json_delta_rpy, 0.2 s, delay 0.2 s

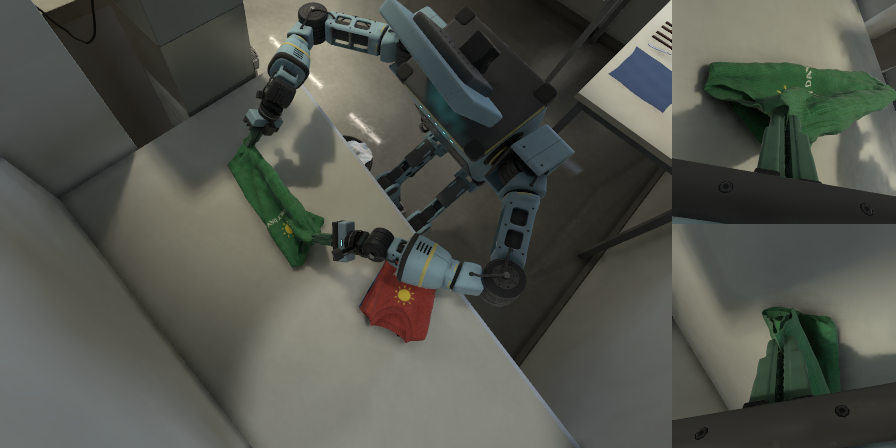R 629 -331 97, 60 -1 -80, -80 -1 -60, 3. L 619 64 95, 49 -66 -57, -42 -75 51, 2. Base. Camera 855 373 1117, -28 -29 -92, -83 55 8

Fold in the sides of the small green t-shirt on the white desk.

{"right": {"position": {"x": -15.5, "y": -1.2, "z": -11.4}, "rotation": {"roll": 0.3, "pitch": -2.0, "yaw": 0.1}, "grip": 0.00}, "left": {"position": {"x": -13.9, "y": -0.8, "z": -11.4}, "rotation": {"roll": 0.5, "pitch": 0.4, "yaw": 1.0}, "grip": 0.01}}
